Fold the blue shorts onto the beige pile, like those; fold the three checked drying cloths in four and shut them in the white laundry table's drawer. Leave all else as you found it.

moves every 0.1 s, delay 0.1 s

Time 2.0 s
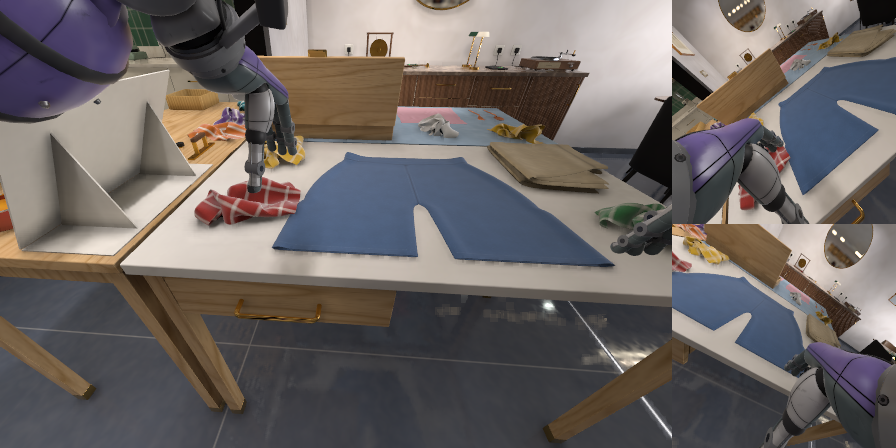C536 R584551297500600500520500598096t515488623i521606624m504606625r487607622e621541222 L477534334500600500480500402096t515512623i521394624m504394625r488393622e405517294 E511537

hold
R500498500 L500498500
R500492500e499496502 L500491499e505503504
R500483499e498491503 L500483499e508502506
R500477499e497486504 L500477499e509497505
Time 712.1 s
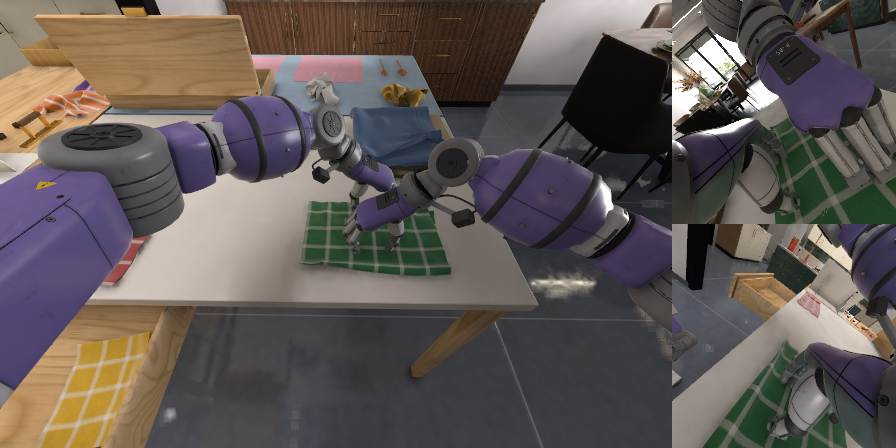C549 R517606327500600500400500500050t515514624i521579625m504580626r488580621e594560280 L519606353504600502400504500049t515485624i521421626m504421626r487420622e445542303 E500550

R500504500 L500504500
R500505500 L500505500
R500505500 L500505500
hold
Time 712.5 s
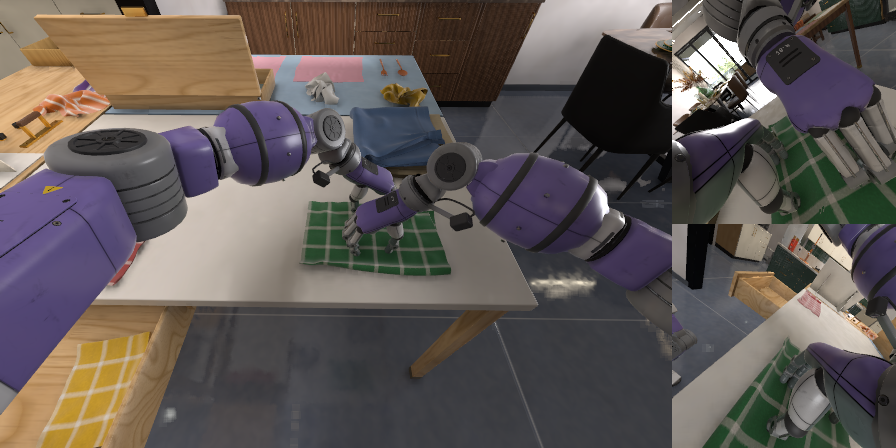C549 R517608327500600500400500500050t515514624i521579625m504579625r488580621e593561279 L519608353504600502400504500050t515485624i521421626m504421626r487420622e445543302 E500550

Ri500501500 Lt500501500
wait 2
R501503500t500503500i500498500m500499500r500495500 L499503500t501499501i500501500m500501500r500501500
R502503500t500508500i500496500m500498500r500493500 L498503500t501496500i500502499m500502499r500505500
R503502500t501513498i499493499m500497499r500494500 L497503500t501492499i500505499m500503499r500507500
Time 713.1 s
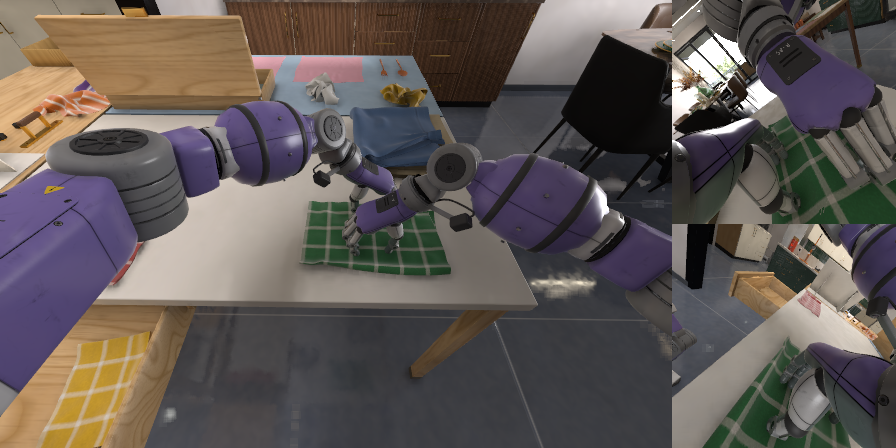C549 R517608328500600500400500500050t515514624i521578625m504579625r488578621e593561280 L519608353503600502400503500049t515485624i521421626m504421626r487420622e446543303 E500550

R503503500t501514498i499493499m500496499 Lt501487498i500507499m500504499
R503503500t501512498i500493499m500495499r500497500 L498503500t501487498i500507499m500504499r500504500
R503502500t500508499i500494499m500495500r500496500 L498503499t501489499i500506500m500504500r500503500
R503502500t500505499i500494499m500495500r500496500 L498502499t501493499i500505500m500505500r500504500
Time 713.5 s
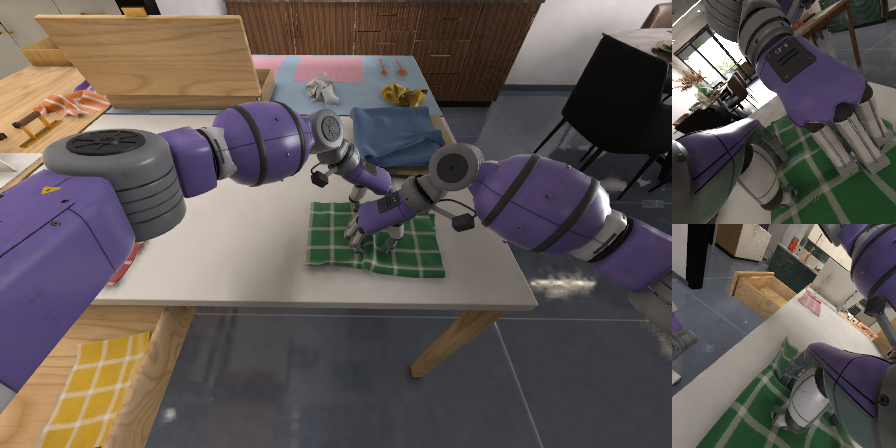C549 R518608328500600500400500500030t516528623i521572624m504574624r488572621e594561279 L518608353503600502400503500031t515473623i521429624m504426624r487427622e445544302 E500550

R503502500t500504499i500495499m500496500r500496500 L498502500t501495500i500504500m500505500r500504500
R503501500t500504499i500495500m500496500r500496500 L497502500t500495499i500505499m500505499r500505500
R503501500 L497501500t500495500i500505500m500504500r500504500
R503501500t500503500i500497500m500498500r500497500 L497501500m500504500r500504500
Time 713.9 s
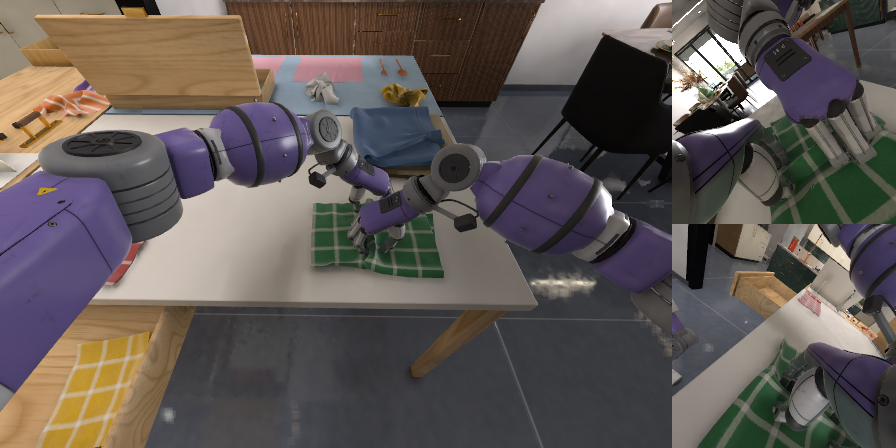C549 R519609327500600500400500500018t516534621i521565624m504569624r488567621e594561279 L517609353504600502400504500018t516466622i521435624m504432624r487433622e444544302 E500550

R503501500500500500500t500503500i500497500m500498500r500497500 L498501500t500497500i500503500r500503500
R503501501t500503500i500497500m500497500r500497500 L498501500t500496499i500504499m500504500r500504500
R503501501t500503500i500497500 L498502499t500499500i500503500r500504500
Ri500497500m500497500r500497500 Lt500502501i500501500
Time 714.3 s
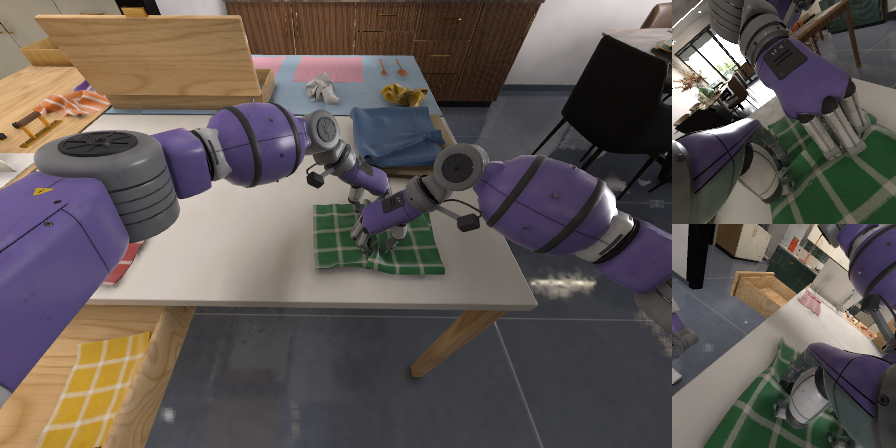C549 R520609328499600500400499500013t516537621i521563624m504566624r488564621e595561278 L517608353504600502400504500013t516464622i521437624m504435624r487437622e443544302 E500550

Rt500499501i500498500 L499501500t500503501r500502500
Rt499497501i500500501r500497500 L499501500500500500500t500503501r500502500
Rt499496502m500499501 Lt500504501
Rt499496501r500498500 Li500499500
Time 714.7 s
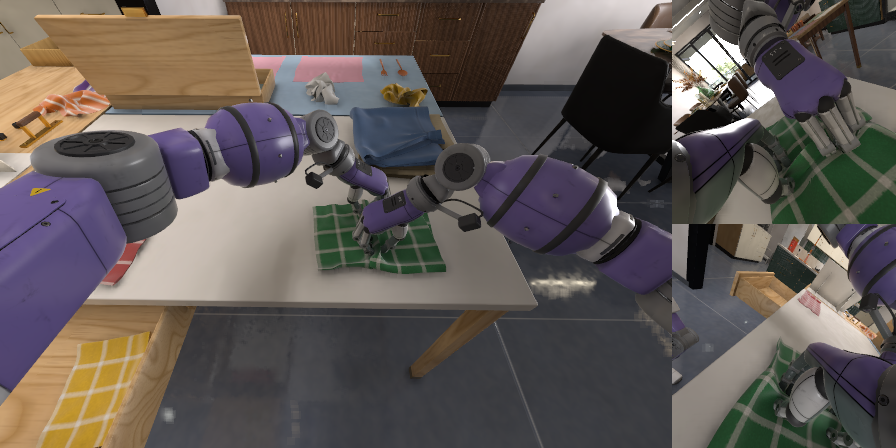C549 R520608328499600500400499500012t516535623i521561625m504564624r488561622e595561278 L516608352504600502400504500015t515466623i521437625m504436624r487440622e442544302 E500550

Rt500496501r500498500 Lt500504501i500499501m500500501
R500502500t500498501r500498500
Rt500498501
hold
Rr500499500 Lr500501500
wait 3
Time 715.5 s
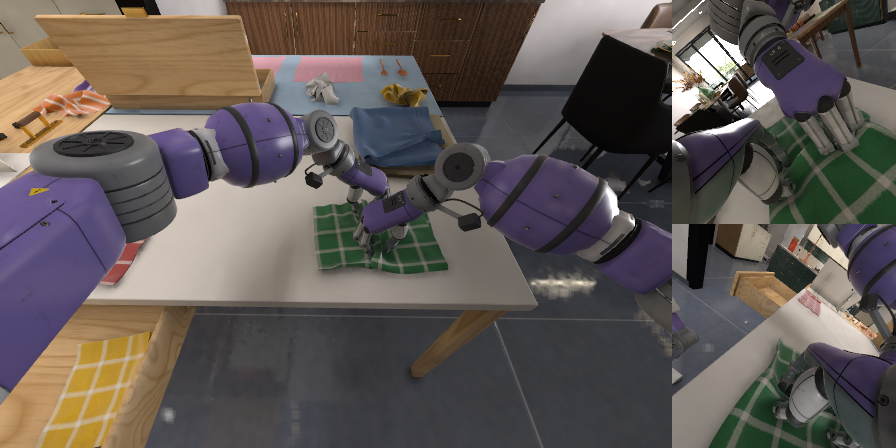C549 R520608328500600500400500500014t515533624i521561625m504563625r488558622e595561278 L516608353504600502400504500017t515468623i521436625m504436625r487441622e442544302 E500550

hold
Rt500497501
Ri500502501r500503500 Lt500503501r500497500
Rr500505500 Lt500502501r500494500
Rr500505500
Rt500496500i500503500 Lt500503501
Rt500496500r500502500
Rt500498500i500501500r500497500 Lt500502501r500504500
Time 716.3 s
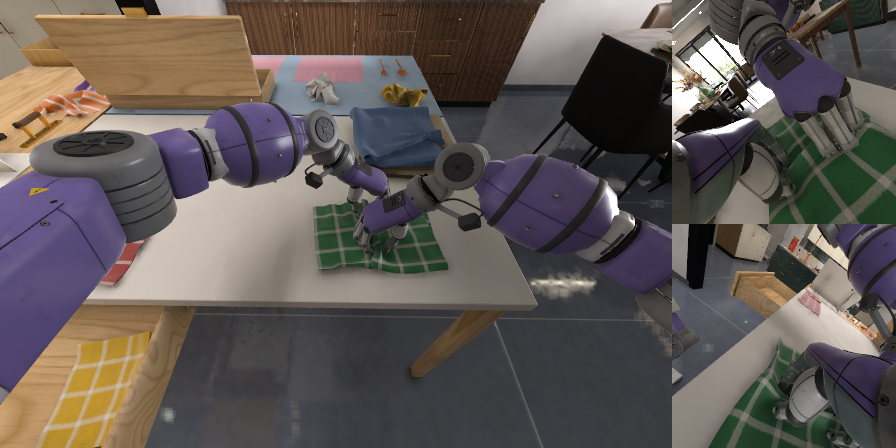C549 R520608328500600500400500500015t515532624i521562625m504564625r488564622e595561278 L516608353504600502400504500017t515468624i521436625m504436625r487436622e442544302 E500550

Rt500504500i500497500r500494500 Lt500496499i500503499m500502499r500506500
Rt501509498i500494499m500498499 Lt501492498i499506498m500503499
Rt501512497i500493498m500497499 Lt501489497i499507498m500504499
Rt501510497 L500502501500500499500
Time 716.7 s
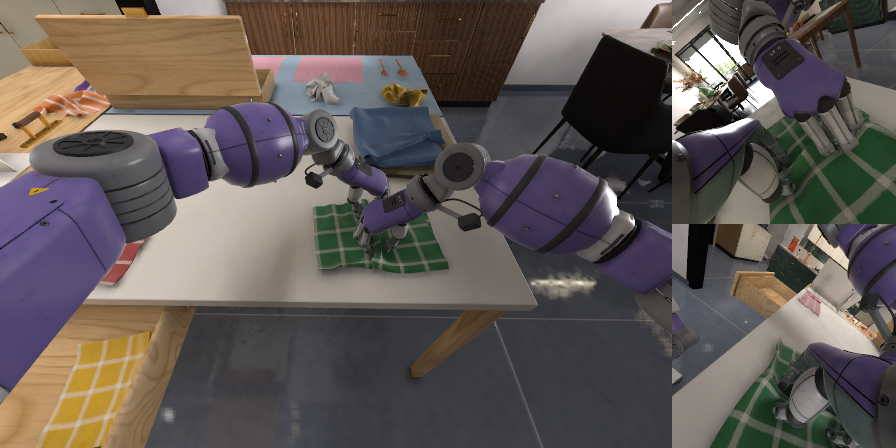C549 R520608328500600500400500500012t515534623i521560625m504563625r487559622e595561278 L516608352504600502400504500013t515466623i521438625m504437625r487441622e442544302 E500550

Li500505499
Lt500495498i500504499m500502499r500501500
Rr500499500 Lr500502500
Ri500497499m500499500 Li500505499
Rt500504499
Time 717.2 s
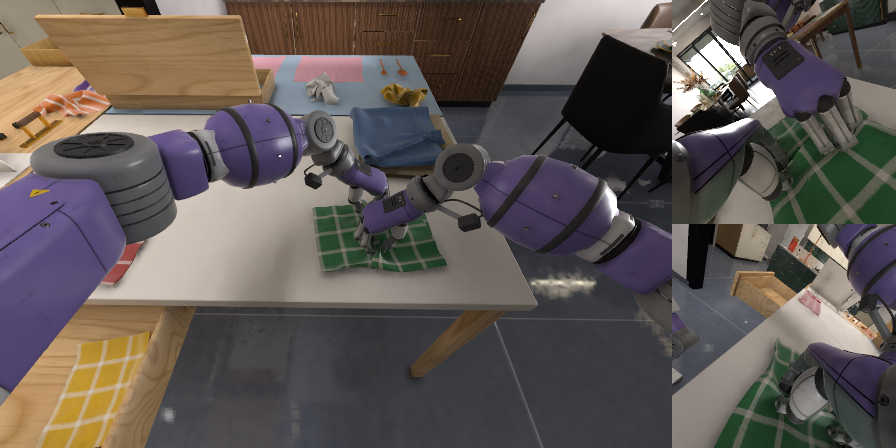C549 R520609328500600500400500500003t516541622i521558624m504561624r487558622e595561278 L516608353505600502400505500005t516460622i521441624m504440624r487443622e442544302 E500550

Ri500496499
Lt500495499
R500501500500500501500m500499500r500499500 Lm501502500
Rt500505499
L500501500m500503500r500501500
R500500500i500496499m500499500r500499500 Lt500494498i500505498
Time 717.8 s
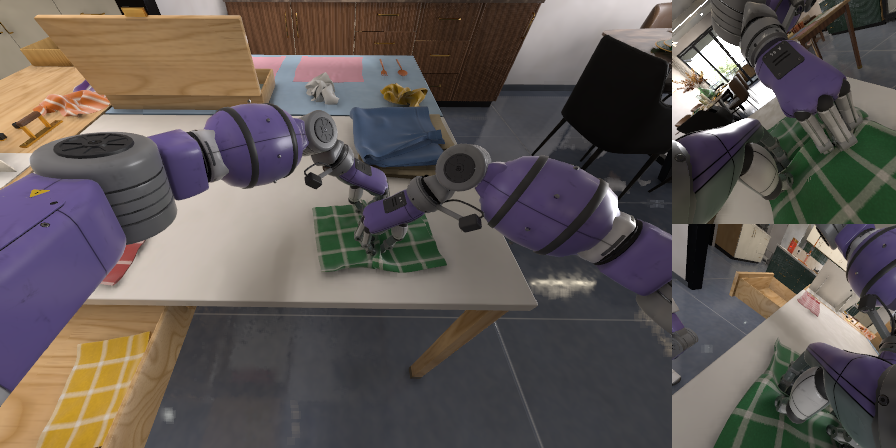C549 R520609328499600500400499500003t516541622i521557624m504560624r487557622e595561278 L516608353505600502400505500004t516460622i521441625m504440625r487443622e442544302 E500550

Rt500505498i500495499m500498500r500498500 Lm500503499
Li500506498r500501500
Rt500506498
Ri500495498m500498499
hold
R500500500t501508497i499494498r500498499 L500500500t500493498m500503499
R499498500 L500498500
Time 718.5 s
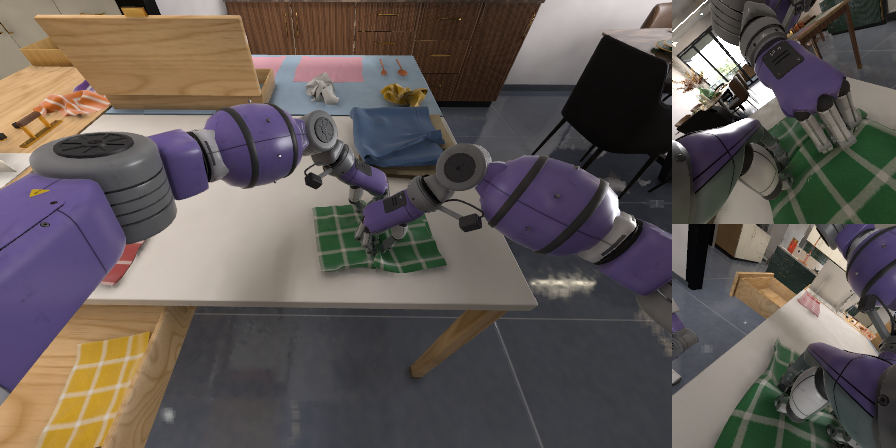C549 R520608328499600500400499500002t516541622i521557624m504559624r487556622e595561278 L516608352505600502400505500004t516460622i521442624m504441625r487445622e442544302 E500550

R499495500500500499500 L500495500
R499492500 L500492500500500501500i499506498
R498490500 L501490500t500493498i499507498m500503499
R498488500 L501488500500500501500
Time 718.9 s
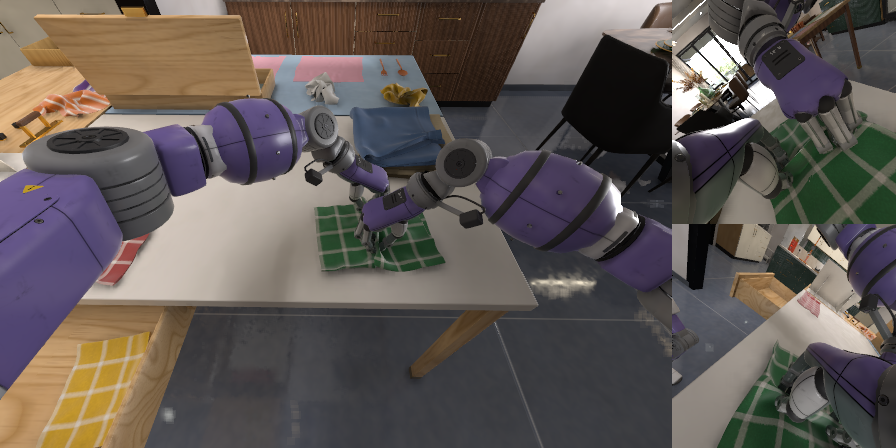C550 R520606327500600500400500500001t516541622i520557624m504559624r487555622e595560278 L516606352504600502400504500003t516459622i521441625m504441625r487445622e442543302 E500550

R498487500m500498500e501491504 L501486499500500501500r500501500
R498486499 L500486499m500504499
R498486498 L501487499500500501500
R498486498 L501487498t501492497i500508498
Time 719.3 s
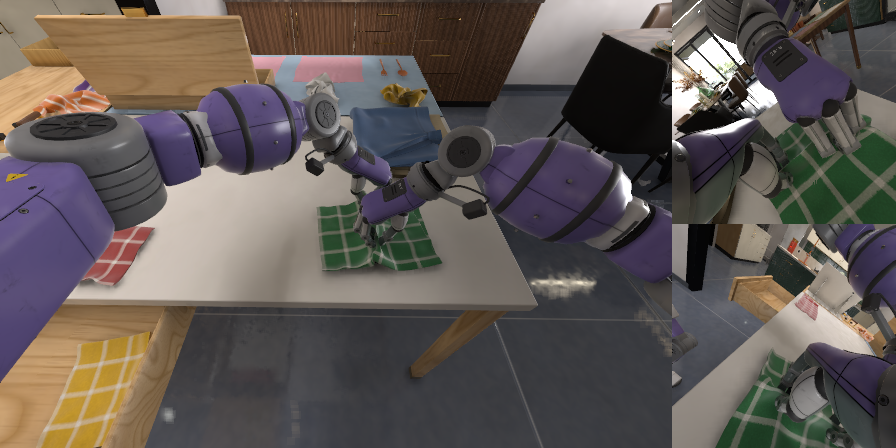C549 R519601327500600500400500500001t516541622i520557624m504558624r487555622e596557280 L517601352503600502400503500003t516459622i520442625m504441625r487446622e441540303 E500550

R498487498 L501487498r500501500
R498489498i500493498 L500488498e498489502
R499491498 L501490498m500504498
R500493499 L501493499t500491497
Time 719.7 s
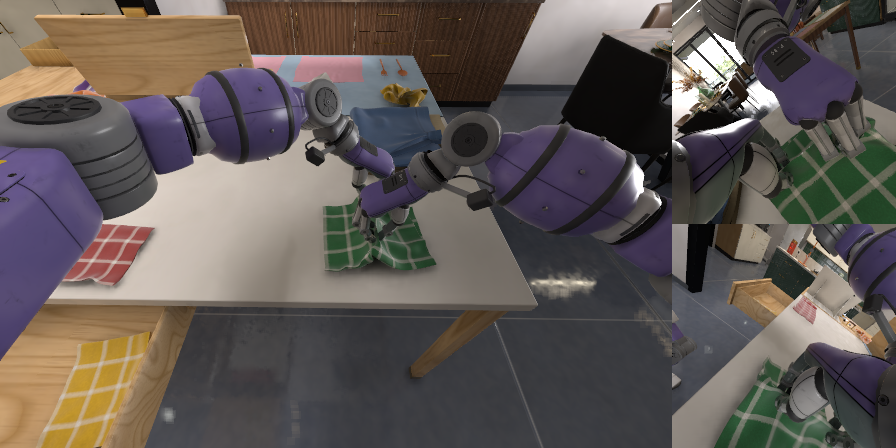C550 R518596326500600500400500500001t516541622i521556625m504558624r487555622e596555280 L517596351502600502400502500002t516459623i521442625m504442625r487446622e440536303 E500550

R500495499t501509497m500498499r500499500 L500496499
L500498500
Lr500501500
L500500500500500501500
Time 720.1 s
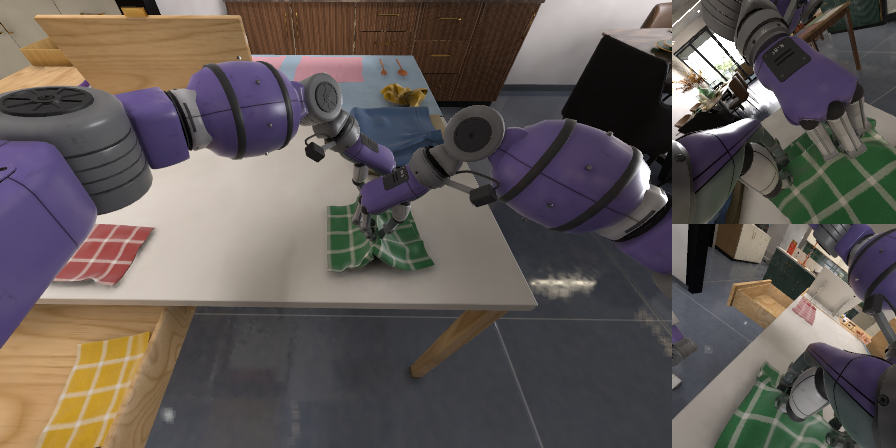C550 R518594326500600500400500500001t516541623i521556625m504558624r487554622e596555280 L517594351502600502400502500002t516459623i521442625m503442625r487446622e439534303 E500550

hold
hold
R499496499 L500496499
R498492498 L500491498
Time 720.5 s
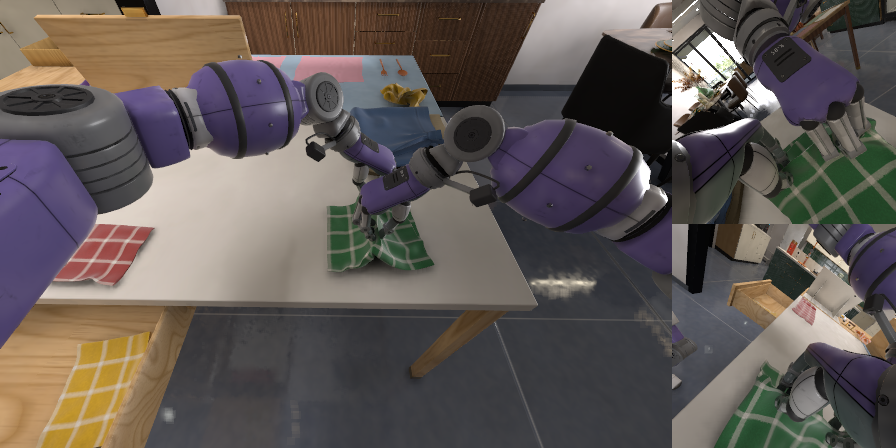C550 R518594326500600500400500500001t516541623i521556625m504558624r487554622e596555280 L517594351502600502400502500002t516459623i521442625m503442625r487447622e440534303 E500550

R498486495 L498485496i500508497
R497481493501500499500 L497482494500500501500
R495477491 L496478491
R493476488501500500500 L495476488
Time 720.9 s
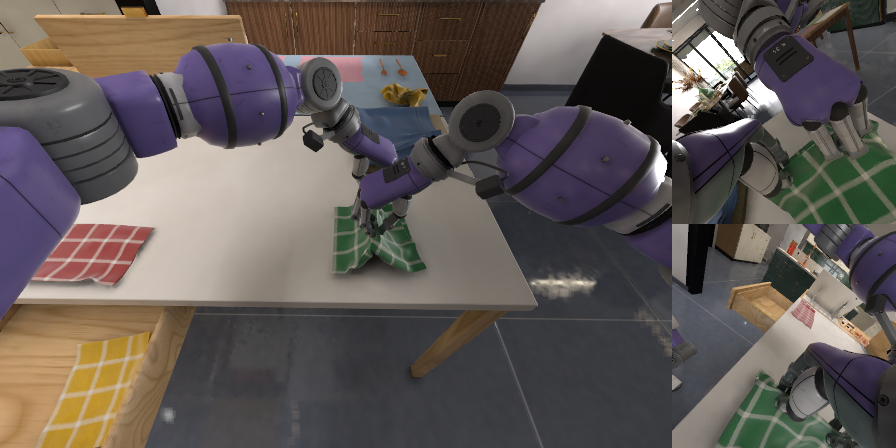C550 R517587324500600501400500500001t516541623i521556625m504558624r487554622e597553281 L516588349501600502400501500002t516459623i521442625m503442625r487447622e437531303 E500550

R492476486 L492476486499500501500
R491477484 L491476484e484481496
R489479482 L490479482e481482494
R487481480 L488481480e479486493
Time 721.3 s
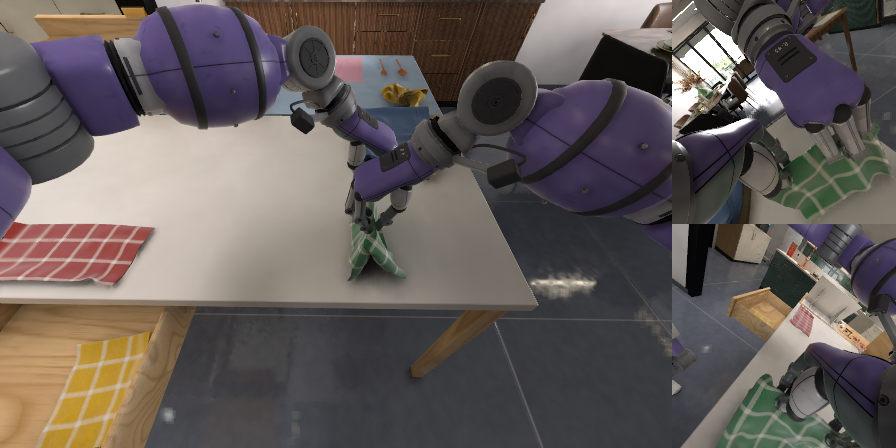C550 R513577317500600502400500500001t516541623i521556625m504558624r487554622e597549282 L512577342500600502400500500002t516459623i522442625m503442625r487447622e429522301 E500550

R485483479499500500500 L486484479e478489492
R485486479 L485485479499500500500e478489491
R487489481 L486490481498500500500e480492491
R488491483499500500500 L487491483e483493492
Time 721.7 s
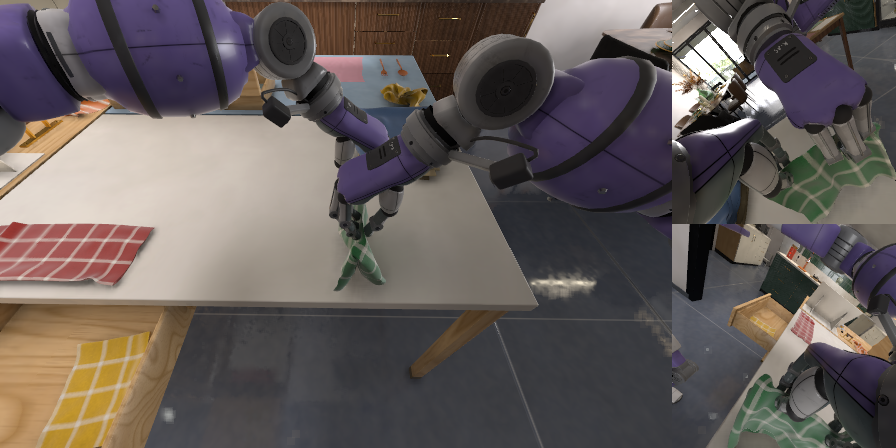C550 R508571309500600501400500500001t516541623i521556625m504558624r487554622e596547284 L507571334500600501400500500002t516459623i522442625m503442625r487447622e422518298 E500550

R491495487 L490495488
R493497491 L493496491
L497498495
R499499499499500500500
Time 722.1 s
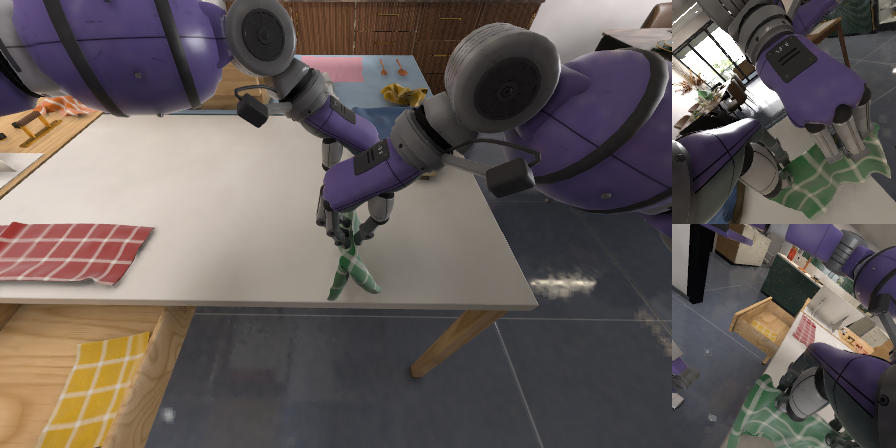C550 R504569304500600501400500500001t516541623i521556625m504558624r487554622e594546286 L504569329500600500400500500002t516459623i522442625m503442625r487447622e416516295 E500550

hold
R500500500
hold
hold
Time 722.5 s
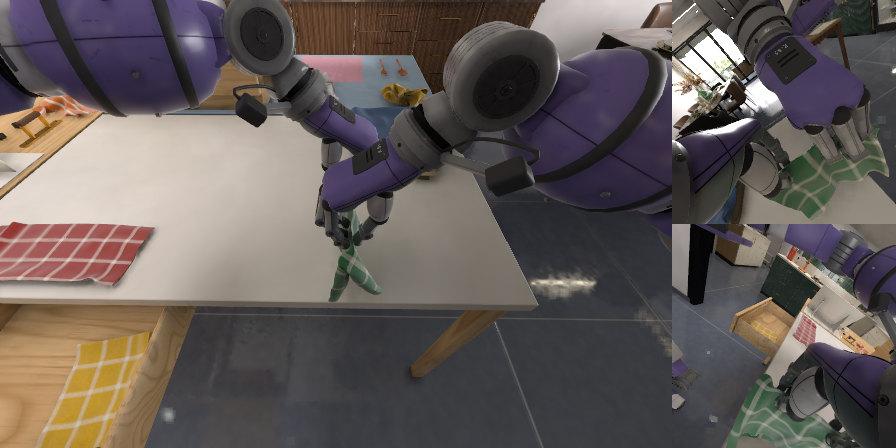C550 R504569304500600500400500500001t516541623i521556625m504558624r487554622e594546286 L504569329500600500400500500002t516459623i522442625m503442625r487447622e416516295 E500550

R499500499
hold
hold
hold
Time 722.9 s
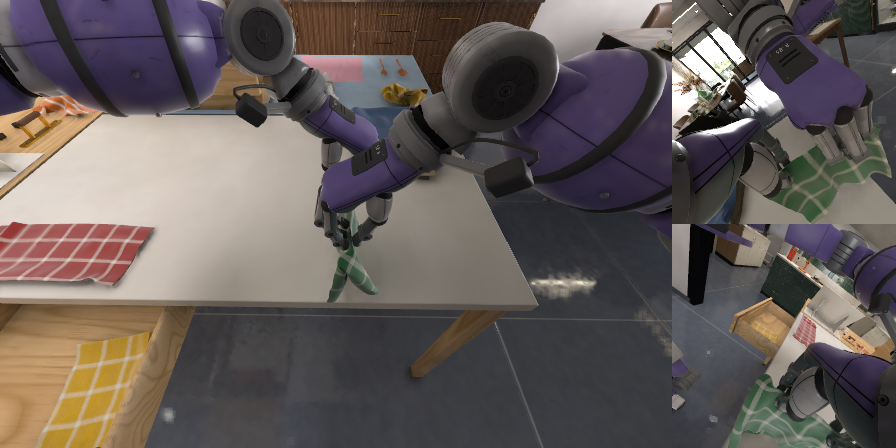C550 R504569304500600500400500500001t516541623i521556625m504558624r487554622e594546286 L504569329500600500400500500002t516459623i522442625m503442625r487447622e416516295 E500550

hold
hold
hold
hold
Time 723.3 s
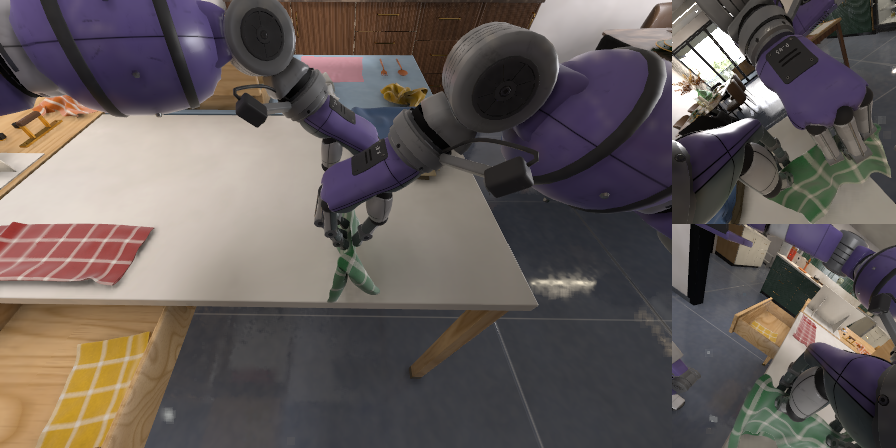C550 R504569304500600500400500500001t516541623i521556625m504558624r487554622e594546286 L504569329500600500400500500002t516459623i522442625m503442625r487447622e416516295 E500550

hold
hold
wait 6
B500502500
B499506500
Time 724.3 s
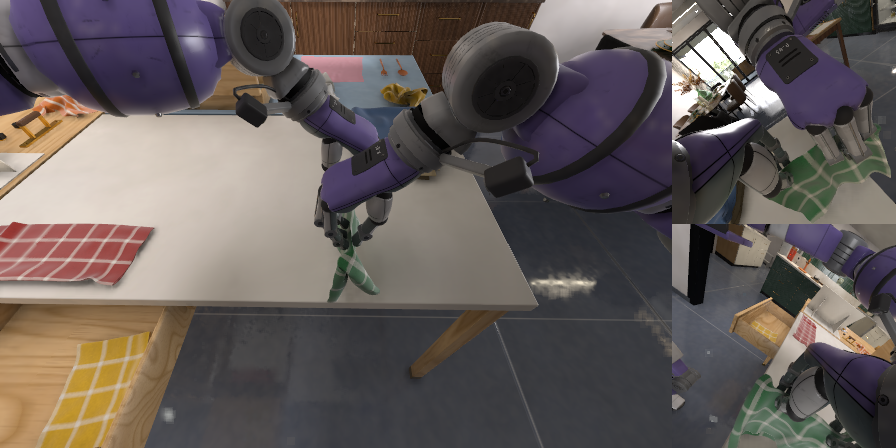C550 R504569304500600500400500500001t516541623i521556625m504558624r487554622e594546286 L504569329500600500400500500002t516459623i522442625m503442625r487447622e416516295 E500550

B499510500
B499513500
B499516500
B498519500
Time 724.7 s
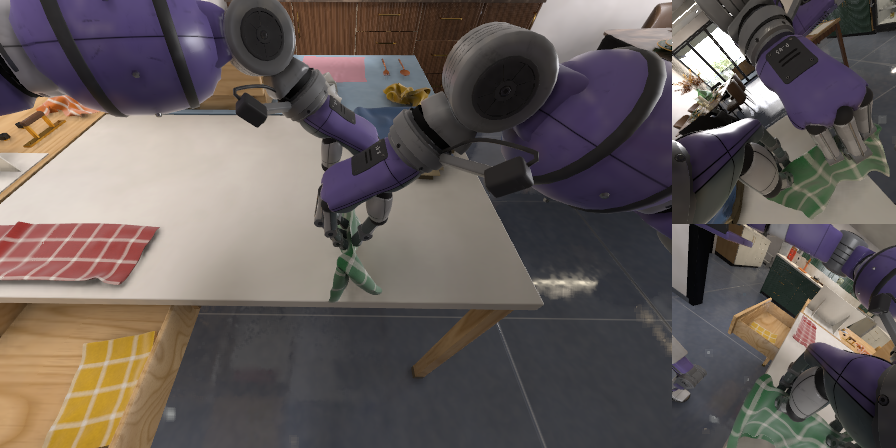C549 R504569304500600500400500500001t516541623i521556625m504558624r487554622e594546286 L504569329500600500400500500002t516459623i522442625m503442625r487447622e416516295 E500550

B498522500
B497525500
B497529499
B497531499
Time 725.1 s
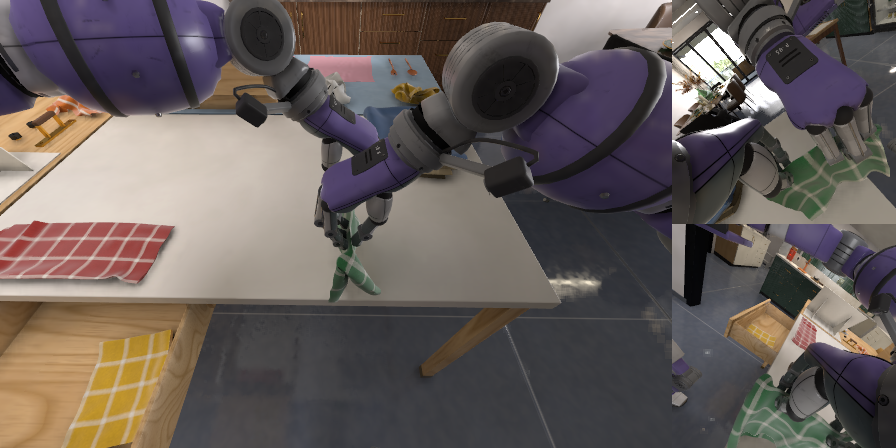C549 R504569304500600500400500500001t516541623i521556625m504558624r487554622e593546286 L504569329500600500400500500002t516459623i522442625m503442625r487447622e416516295 E500550

L499500500 B497533500
B497535500
B496537500
B496538500
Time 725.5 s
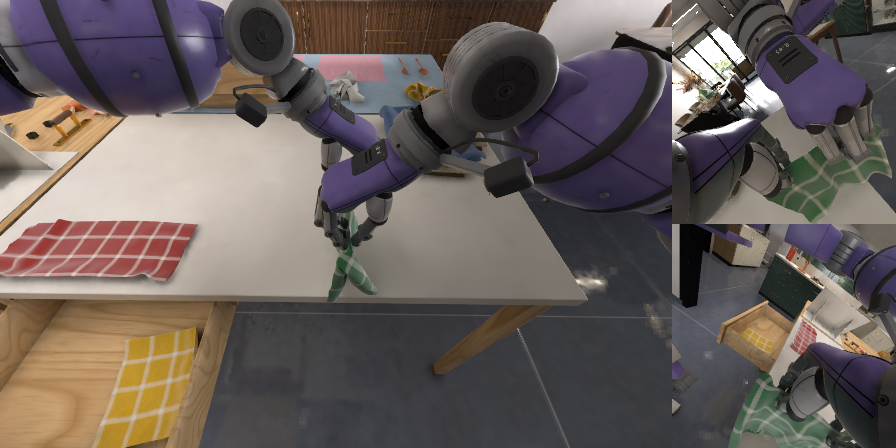C550 R504569304500600500400500500001t516541623i521556625m504558624r487554622e593546286 L503569329500600500400500500002t516459623i522442625m503442625r487447622e415516295 E500550

B496540500
B496540500
B496541499
B496542499
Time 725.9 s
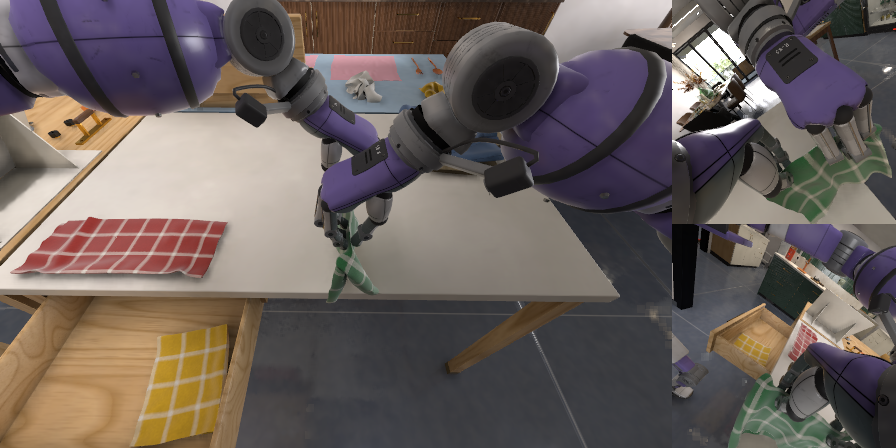C549 R504569304500600500400500500001t516541623i521556625m504558624r487554622e594546286 L504569329500600500400500500002t516459623i522442625m503442625r487447622e416516295 E500550

B496541500
B496541500
B496540500
B496539499
